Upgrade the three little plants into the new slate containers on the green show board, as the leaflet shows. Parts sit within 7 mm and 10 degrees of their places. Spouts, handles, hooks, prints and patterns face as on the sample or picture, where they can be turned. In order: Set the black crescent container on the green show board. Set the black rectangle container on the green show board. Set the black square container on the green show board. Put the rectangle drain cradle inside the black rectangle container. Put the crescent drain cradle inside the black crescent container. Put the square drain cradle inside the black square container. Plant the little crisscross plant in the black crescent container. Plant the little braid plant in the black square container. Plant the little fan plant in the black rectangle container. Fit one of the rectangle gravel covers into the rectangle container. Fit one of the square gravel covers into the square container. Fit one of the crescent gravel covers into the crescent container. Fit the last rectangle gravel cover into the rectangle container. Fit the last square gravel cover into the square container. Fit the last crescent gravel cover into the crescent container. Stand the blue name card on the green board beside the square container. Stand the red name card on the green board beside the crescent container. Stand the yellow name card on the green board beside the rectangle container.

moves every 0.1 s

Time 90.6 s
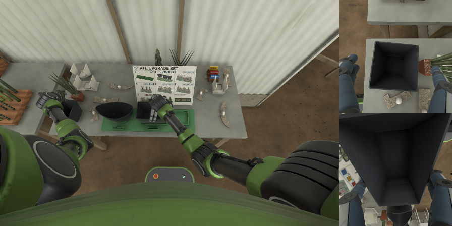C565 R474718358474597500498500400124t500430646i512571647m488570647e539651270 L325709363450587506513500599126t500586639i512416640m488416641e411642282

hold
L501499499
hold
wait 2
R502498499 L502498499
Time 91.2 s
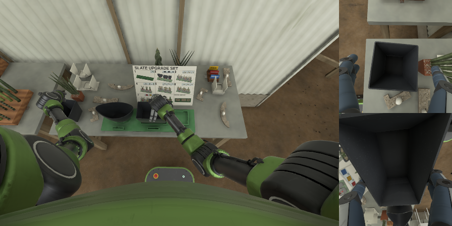C565 R474718358474597500498500400124t500430646i512571647m488570647e539651270 L325709363450587507513500599126t500586639i512416640m488416641e411642282

L503498499
R502498499
hold
hold
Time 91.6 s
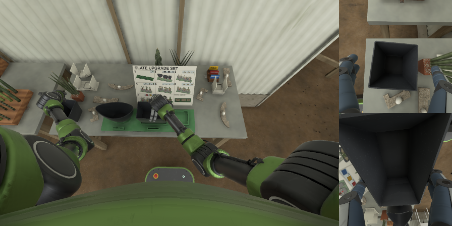C565 R474718358474597500498500400124t500430646i512571647m488570647e539651270 L325709363450586507513500599126t500586639i512416640m488416641e411643282

hold
R501501500 L501502499
R501503500 L501506499
R501506500501500499500 L501513499
R501508500 L501518499
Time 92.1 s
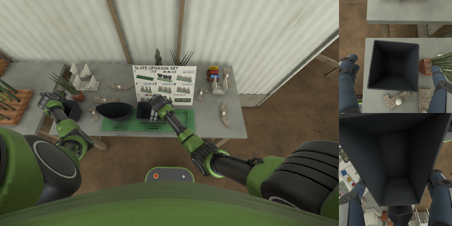C565 R475719358474597501498500400124t500430646i512571647m488570647e539651270 L325711363450587507513500599126t500586639i512416640m488416641e411642283

R501509500 L501521498
R501509500 L501519498
R501508499 L501516498
R502508498 L501513499500500500500
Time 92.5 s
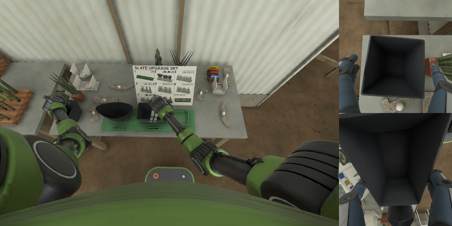C565 R475723358475597501498501400124t500430646i512571647m488570647e538651271 L325718363450587506513500599126t500586639i512416640m488416641e409640284

R501506499500500500500 L501509499
R501504499 L501506499
hold
hold
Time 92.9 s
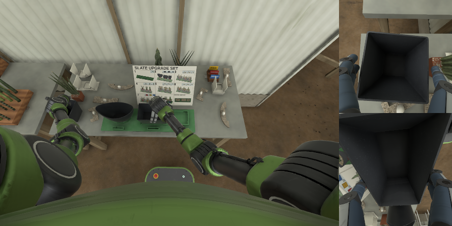C565 R475725358475597501498501400124t500430646i512571647m488570647e538651272 L325721363450587506513500599126t500586639i512416640m488416641e408639286

hold
hold
R501500499t500511503i500491503m500490503 Lt500494503i500505503m500505503
Rt500499500i500500501m500500501
Rt500499500i500501500m500502500 Lt500495503i500505503m500505503
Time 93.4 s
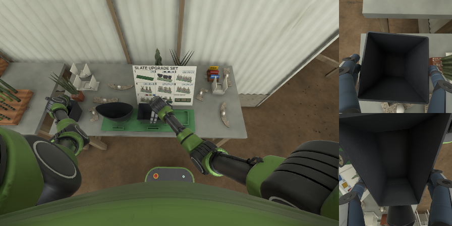C565 R474725359475597501498501400126t500428646i512572647m488571647e538651272 L325721363450587506513500599126t500582641i512419642m488419642e407639286

Rt500498501i500502500m500502500 Li500504503m500504503
Rt500498500i500502499m500503499 Lt500498502i500504503m500504503
Rt500494497i500506497m500506496 Lt500499501i500505503m500505503
Rt500493496i500506497m500507496 Lt500501499i500507502m500501500
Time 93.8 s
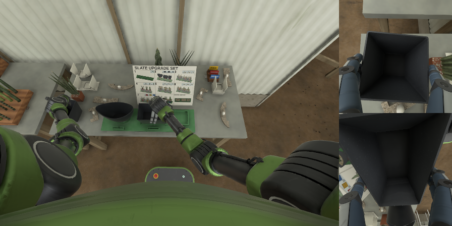C565 R475725359475597501498501400126t500422644i512577645m488577645e538651272 L325721363450587506513500599126t500580643i512424646m488422645e407639286

Rm500505497 Li500507501
R501499499t500498499i500502499m500502499
Lt500497502i500501501m500504502
Lt500487505i500507503m500511504
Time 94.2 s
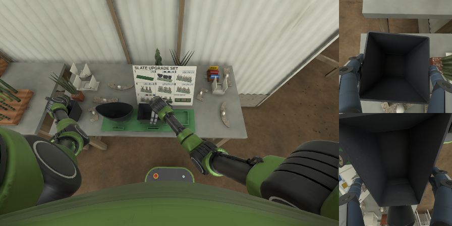C565 R475725358475597501498500400126t500419642i512580643m488580643e538651272 L325721363450587506513500599126t500581642i512428647m488423645e407639286

Lt500478508i500515505m500517506
R501497499 L502497498t500477507i500519504m500518505
R501493499 L501494498t500476507i500520504m500520505
R501485500 L503487498500501500500t500473508i500523503m500520505
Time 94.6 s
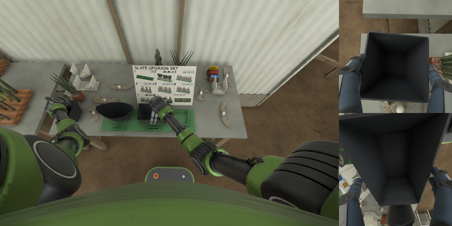C565 R475724358475597501498501400126t500419642i512580643m488580643e538651271 L325720363451587507513500599126t500577644i512432648m488429647e408639285

R501476500 L506476497500503500500
R510466501500504502500 L515464493499506500500m500517504
R527459502500511506500 L526453488499510500500
R546458505499518511500 L538447482498513500500
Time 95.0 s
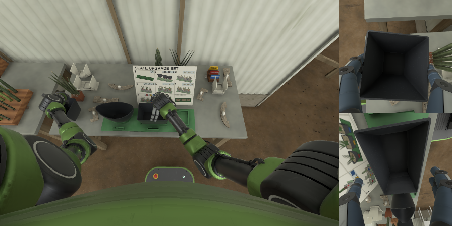C565 R480713359471596503491500400126t500419642i512580643m488580643e541652269 L331709361451587510521500598126t500576644i512432647m488430646e414645279

R563462506499524514500 L547443478498516500500
R572467507500528516500 L553442476497517500500
R576471506500530517500 L557442475497517501500
R577473505500531517500 L560446476497517501500
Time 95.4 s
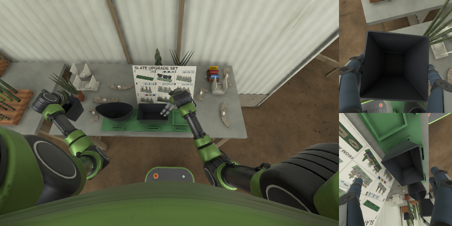C565 R499703362458590512464496407126t500419642i512580643m488580643e550655259 L345692355453587516537503593126t500576644i512432647m488430646e425652268

R577474505501531517500 L563450477497517501500
R578475504501531517500 L568457482497518500500t500475507i500523503
R578475503502532517500 L574464487498518500500
R578475503502532517500 L579473493499517499500
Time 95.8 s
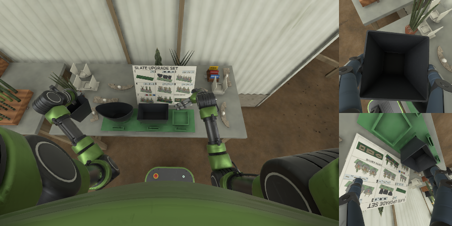C565 R528692365448578533432485429126t500419642i512580643m488580643e556657249 L371676348456587523557506582126t500576644i512432646m488430646e436655259

R577475502502532517500 L582481498501516499500
R577475502502531517500 L583489502501516498500
R577476501503531516500 L583494504502516498500
R572477501503529515500 L583498506501516498500
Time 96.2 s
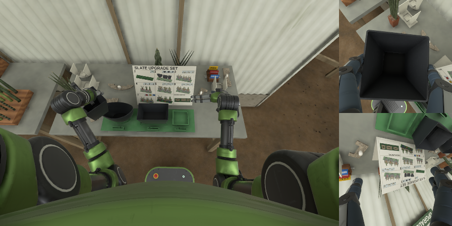C565 R554684366449566555415470457126t500419642i512580643m488580643e556657244 L398672349462587532571505570126t500576644i512432646m488430646e444657250

R564480500503526513500 L583500507501516498500
R549483499503521511500 L583502507501517497500
R534489499502515507500 L583502507502517497500
R519493499501509504500 L583503506502517497500i500524504m500515504
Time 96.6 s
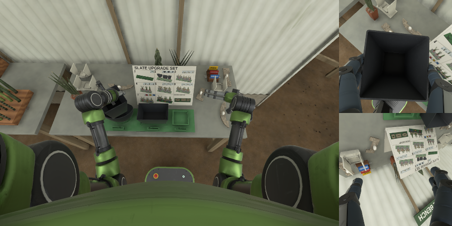C565 R570679366456559568411460476126t500419642i512580643m488580643e555657243 L426672351471587539583503556126t500576644i512432646m488430646e447657243

R509496499 L583504506502517497500
L583505506502517497500
L584505506502517497500
L584505505502517497500
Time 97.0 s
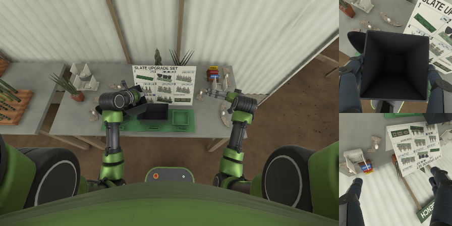C565 R572678366457558569411460478126t500419642i512580643m488580643e555657243 L454674354481587545592500539126t500576644i512432646m488430646e446656241

L584505505502517497500
L584507504502517496500
L584508504502516496500
L583510503503515496500
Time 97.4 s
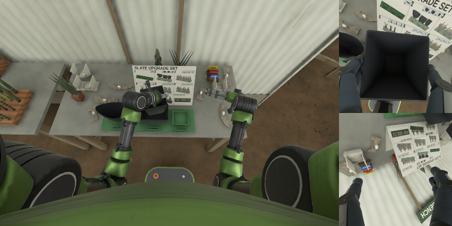C565 R572678366457558569411460478126t500419642i512580643m488580643e555657243 L482676355493587550598496521126t500576644i512432646m488430646e445657245

L583512503503515496500
L581519502503515496500t500476507i500525504
L578528502502514497500
L567542501501511499500
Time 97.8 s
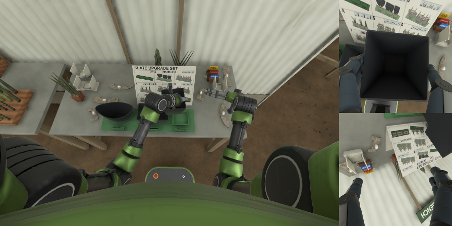C565 R572678366457558569411460478126t500419642i512580643m488580643e555657243 L506682356502585552600493507126t500576644i512432646m488430646e448657252

L553557501499509502500
L536565500498506505500
L521565500498504505500
L510554499499502504500
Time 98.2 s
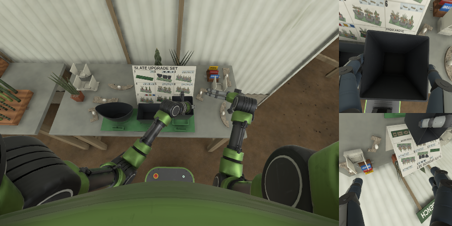C565 R572678366457558569411460478126t500419642i512580643m488580643e555657243 L520702356503586550600498499126t500576644i512432646m488430646e452656257

L503538499
L500522498t500477507i500526504
hold
L499503499500500500500
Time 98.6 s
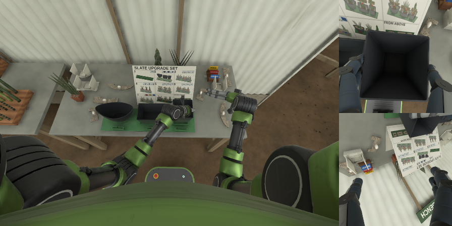C565 R572678366457558569411460478126t500419642i512580643m488580643e555657243 L521712356501587550600499498126t500577644i512432647m488430646e453656258

hold
L500499499
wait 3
R498499499 L498499499
R497499499 Lt500477507i500527504m500514504
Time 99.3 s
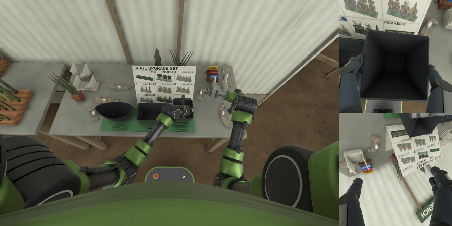C565 R572678366457558569411460478126t500419642i512580643m488580643e555657243 L522712356501587550600500498126t500577644i512432647m488430646e453656258

hold
hold
hold
L498501499499500500500
L498503499498500499500
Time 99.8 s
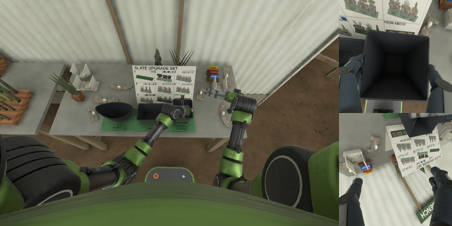C565 R571678366457558569411460478126t500419642i512580643m488580643e555657243 L521712356501587550600500498126t500577644i512433647m488430646e453656258

L497506499497500498500
L496508499497500498500
L497510499497500499500
L498510499
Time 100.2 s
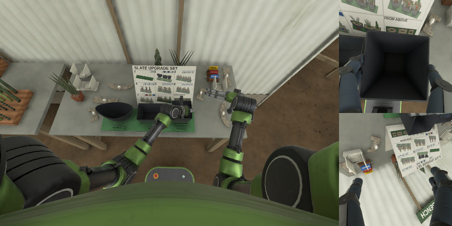C565 R571678366457558569411460478126t500419642i512580643m488580643e555657243 L520715356503588547600498498126t500577644i512433647m488430646e453656259

L499509499t500478507i500528504m500513504
L499508499
L499506499
L499504499
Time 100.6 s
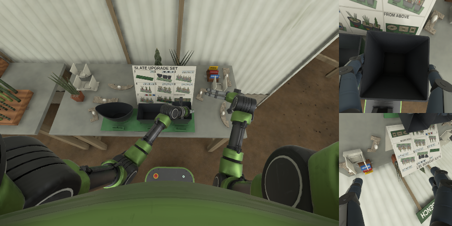C565 R571678366457558569411460478126t500419642i512580643m488580643e555657243 L520719356503589546600498498126t500577644i512433647m488430646e454655260

hold
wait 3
Lt500484506i500521504m500509503
L500499499t500495502i500507502m500503501
L500495499t500501500i500499500m500499500
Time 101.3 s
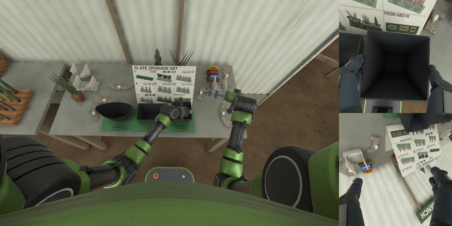C565 R571678366457558569411460478126t500419642i512580643m488580643e555657243 L520719356503589546600498498126t500579643i512432647m488430646e454655260

L499490499t500502499i500498500m500498500
L499480499t500502498i500497500m500497500
L496471500501501501500t500503497i500496500m500496499
L482463505503505506500t500506496i500486494m500490495
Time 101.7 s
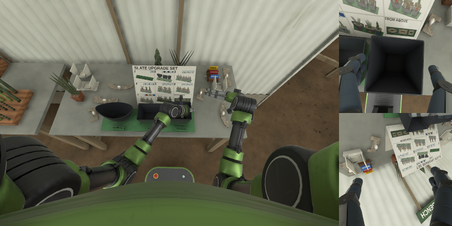C565 R571678366457558569411460478126t500419642i512580643m488580643e555657243 L519712356503589546600498497126t500582641i512428646m488426646e453656259

L463461511506511513500t500504498i500488495
L444466517509516520500t500501501
L433472521511518524500t500499501
L426478523511520527500
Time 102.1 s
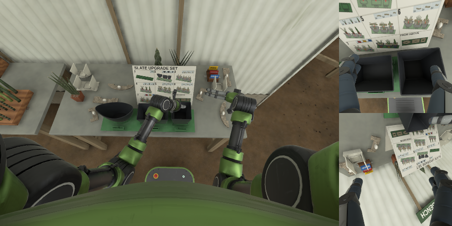C565 R571678366457558569411460478126t500419642i512580643m488580643e555657243 L501701363493583556596522480126t500584640i512417642m488418641e451656257

L424480523511520528500m500499500
L423483522510521529500
L422484521510520529500
L422486521509520529500
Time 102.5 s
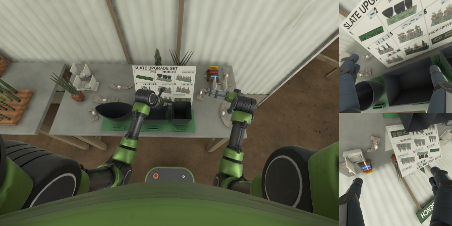C565 R571678366457558569411460478126t500419642i512580643m488580643e555657243 L475695371483571569576554464126t500584640i512417642m488417641e448656256

L421486521509520529500
L421487520508521529500
L420487519507521530500
L419489516505521531500
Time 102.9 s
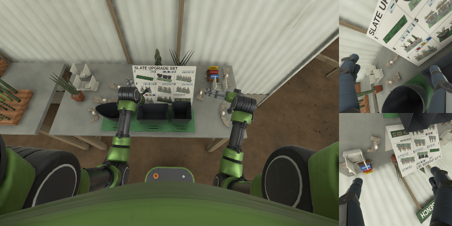C565 R571678366457558569411460478126t500419642i512580643m488580643e555657243 L448690378480557579544578455126t500584640i512417642m488417641e446656256

L418491514505521531500
L417495510503522531500
L416498506502522532500
L416501502500522532500
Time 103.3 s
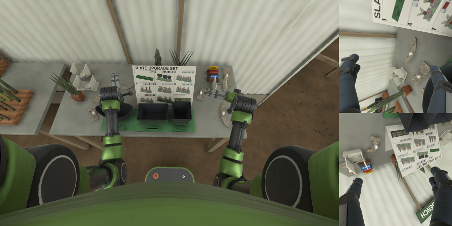C565 R571678366457558569411460478126t500419642i512580643m488580643e555657243 L421688382483547586501588452126t500584640i512417642m488417641e444656257

L416504499499522533500
L416506496497521533500
L417508494497521533500
L425508493496519530500
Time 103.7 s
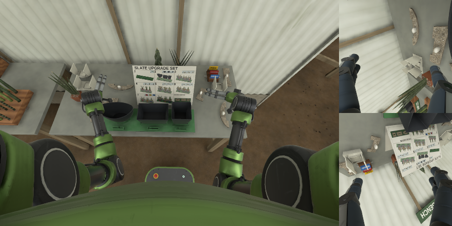C565 R571678366457558569411460478126t500419642i512580643m488580643e555657243 L396690382488544589462581455126t500584640i512417642m488417641e441656260

L436508492496516525500
L454506494497511519500
L470504495498507512500
L485502497499503507500
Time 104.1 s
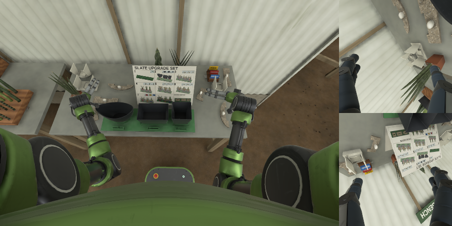C565 R571678366457558569411460478126t500419642i512580643m488580643e556657243 L378693380492545589436566460126t500584640i512417642m488417641e438655262

hold
hold
hold
hold
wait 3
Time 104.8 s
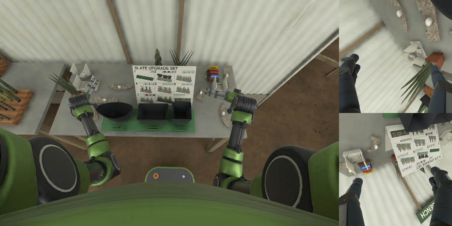C565 R571678366457558569411460478126t500419642i512580643m488580643e556657243 L377693380491545589435565460126t500584640i512417642m488417641e437655263

L501499500
hold
hold
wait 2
B504500500
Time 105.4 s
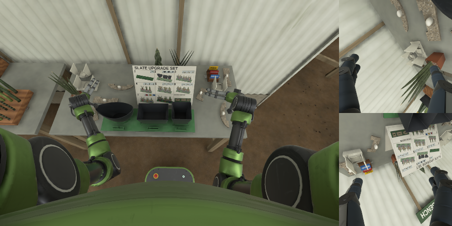C565 R571678366457558569411460478126t500419642i512580643m488580643e556657243 L377693380491545589435565460126t500584640i512417642m488417641e437655263

B511500500
B520500500
B528500500
B535500500
